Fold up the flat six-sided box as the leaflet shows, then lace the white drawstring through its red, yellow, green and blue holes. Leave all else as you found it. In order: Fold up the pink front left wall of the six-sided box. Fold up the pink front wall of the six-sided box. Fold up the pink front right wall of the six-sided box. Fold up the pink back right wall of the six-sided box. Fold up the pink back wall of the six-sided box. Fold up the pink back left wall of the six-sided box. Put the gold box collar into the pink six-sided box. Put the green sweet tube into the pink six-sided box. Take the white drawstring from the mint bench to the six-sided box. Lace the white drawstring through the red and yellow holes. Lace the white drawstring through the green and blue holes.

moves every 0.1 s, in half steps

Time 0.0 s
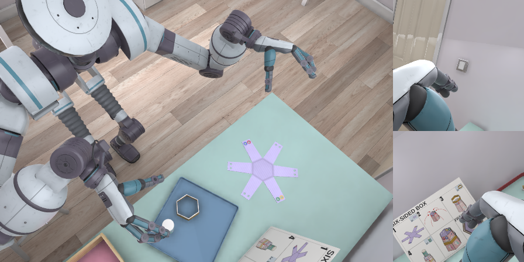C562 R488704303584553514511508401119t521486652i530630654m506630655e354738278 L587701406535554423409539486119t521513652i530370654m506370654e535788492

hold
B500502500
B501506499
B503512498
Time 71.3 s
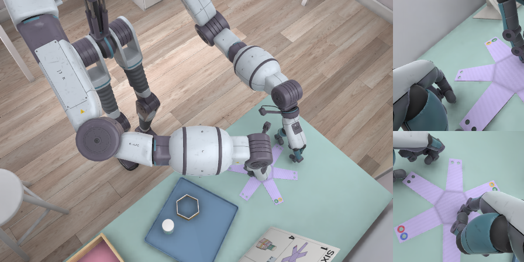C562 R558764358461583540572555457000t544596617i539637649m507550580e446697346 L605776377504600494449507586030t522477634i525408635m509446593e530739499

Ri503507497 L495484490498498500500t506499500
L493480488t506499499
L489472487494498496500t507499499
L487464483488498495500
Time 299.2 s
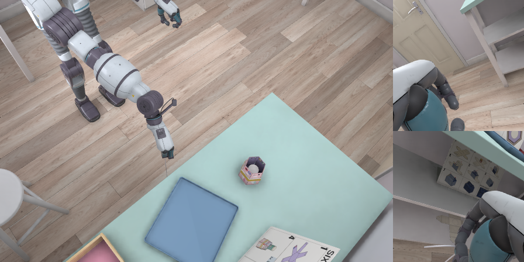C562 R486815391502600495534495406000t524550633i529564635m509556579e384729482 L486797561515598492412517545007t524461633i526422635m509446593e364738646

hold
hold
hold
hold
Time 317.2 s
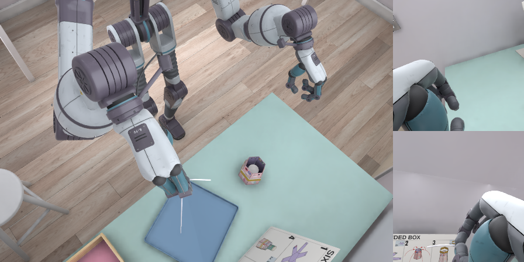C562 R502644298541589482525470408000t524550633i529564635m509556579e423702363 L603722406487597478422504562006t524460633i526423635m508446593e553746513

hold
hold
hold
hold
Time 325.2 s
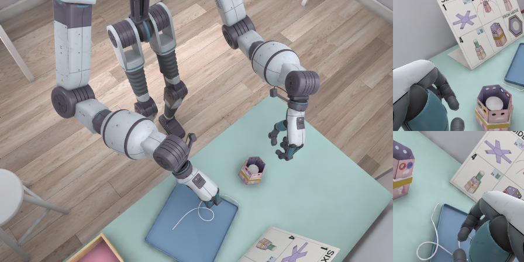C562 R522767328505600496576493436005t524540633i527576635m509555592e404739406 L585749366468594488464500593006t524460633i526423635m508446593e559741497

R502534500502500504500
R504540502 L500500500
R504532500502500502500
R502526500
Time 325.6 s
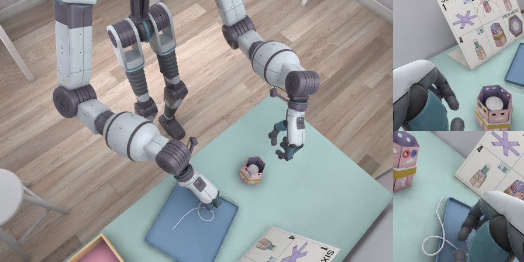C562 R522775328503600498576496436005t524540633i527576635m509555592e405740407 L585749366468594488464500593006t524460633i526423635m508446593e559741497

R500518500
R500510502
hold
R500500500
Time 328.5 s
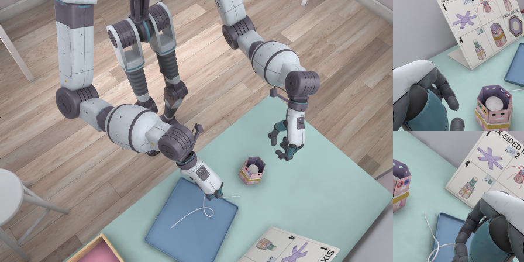C562 R524757331505600494571493430000t524550634i528565636m509556579e408740406 L585749366468594488464500593006t524460633i526423635m508446593e559741497

R509410521492522496500
R511410521492522494500
R511412523494520496500
R511410521494520496500
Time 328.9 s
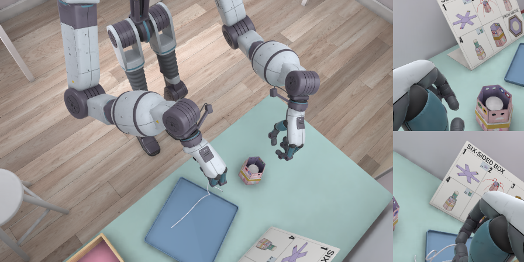C562 R526737336507599488558486420000t524550634i528565636m509556579e415741407 L585749366468594488464500593006t524460633i526423635m508446593e559741497

R511408521494522496500
R511410521492522496500
R511410523492522496500
R511414523494520496500
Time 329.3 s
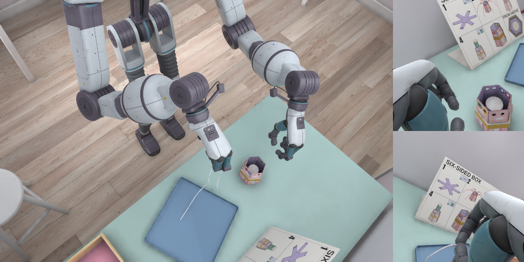C562 R528718340509598482544480413000t524550634i528565636m509556579e427741405 L585749366468594488464500593006t524460633i526423635m508446593e559741497

R511424517494518498500
R509440513496514500500
R504466508498508500500
R502488502
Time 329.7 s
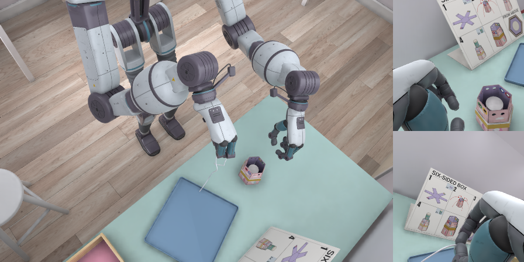C562 R530705343509597478535476409000t524550634i528565636m509556579e437738402 L585749366468594488464500593006t524460633i526423635m508446593e559741497

R500500500
hold
hold
hold
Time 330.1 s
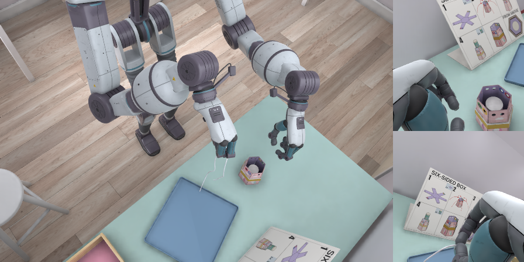C562 R530705343508597478535476409000t524550634i528565636m509556579e437738402 L585749366468594488464500593006t524460633i526423635m508446593e559741497

hold
hold
hold
hold
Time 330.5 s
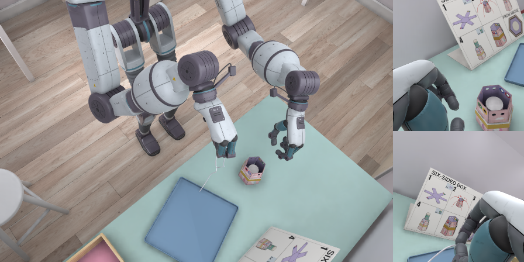C562 R530705343508597478535476409000t524550634i528565636m509556579e437738402 L585749366468594488464500593006t524460633i526423635m508446593e559741497

hold
hold
hold
hold
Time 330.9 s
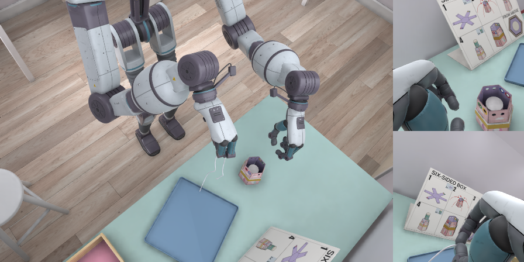C562 R530705343508597478535476409000t524550634i528565636m509556579e437738402 L585749366468594488464500593006t524460633i526423635m508446593e559741497

hold
hold
hold
hold
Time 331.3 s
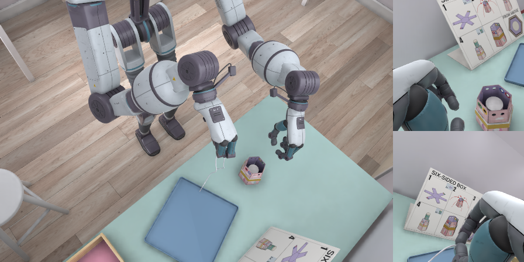C562 R530705343508597478535476409000t524550634i528565636m509556579e437738402 L585749366468594488464500593006t524460633i526423635m508446593e559741497

hold
hold
hold
hold
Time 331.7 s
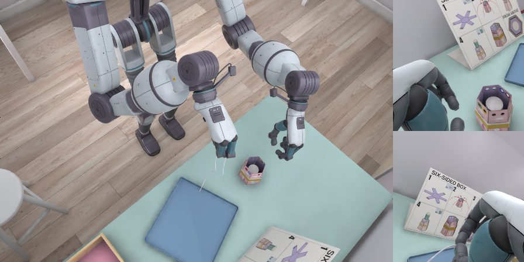C562 R530705343508597478535476409000t524550634i528565636m509556579e437738402 L585749366468594488464500593006t524460633i526423635m508446593e559741497

hold
hold
hold
hold
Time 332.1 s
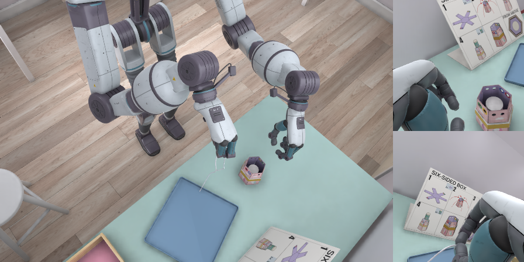C562 R530705343508597478535476409000t524550634i528565636m509556579e437738402 L585749366468594488464500593006t524460633i526423635m508446593e559741497

hold
hold
hold
hold
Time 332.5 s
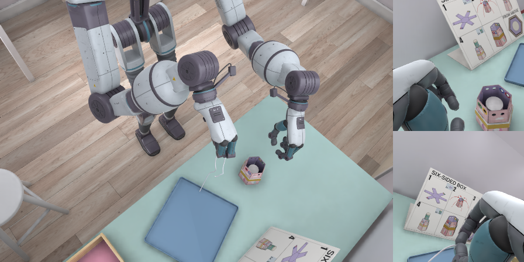C562 R530705343508597478535476409000t524550634i528565636m509556579e437738402 L585749366468594488464500593006t524460633i526423635m508446593e559741497

hold
hold
hold
hold
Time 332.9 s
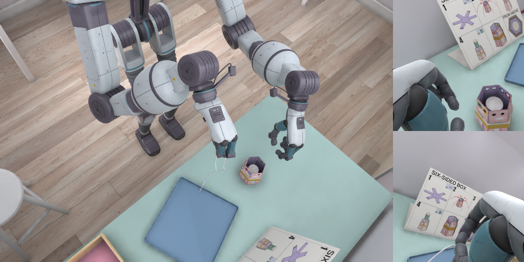C562 R530705343508597478535476409000t524550634i528565636m509556579e437738402 L585749366468594488464500593006t524460633i526423635m508446593e559741497

hold
hold
hold
hold
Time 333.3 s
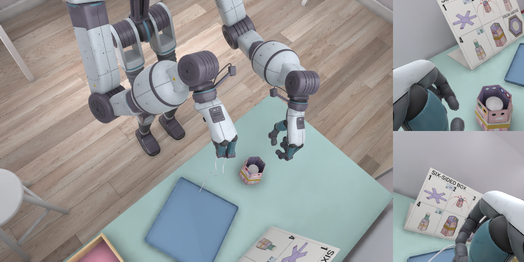C562 R530705343508597478535476409000t524550634i528565636m509556579e437738402 L585749366468594488464500593006t524460633i526423635m508446593e559741497

hold
hold
hold
hold
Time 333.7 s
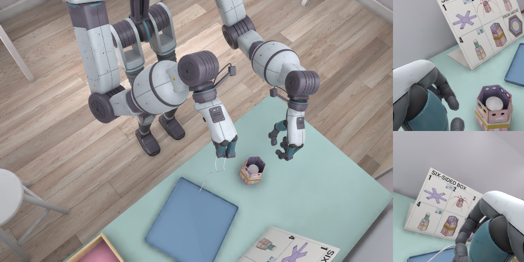C562 R530705343508597478535476409000t524550634i528565636m509556579e437738402 L585749366468594488464500593006t524460633i526423635m508446593e559741497

hold
hold
hold
hold
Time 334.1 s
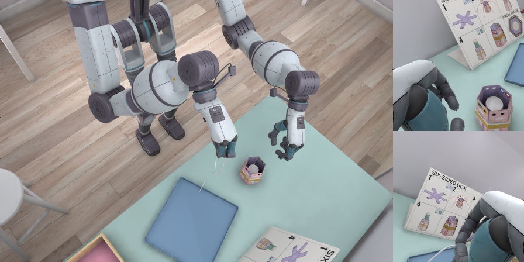C562 R530705343508597478535476409000t524550634i528565636m509556579e437738402 L585749366468594488464500593006t524460633i526423635m508446593e559741497

hold
hold
hold
hold
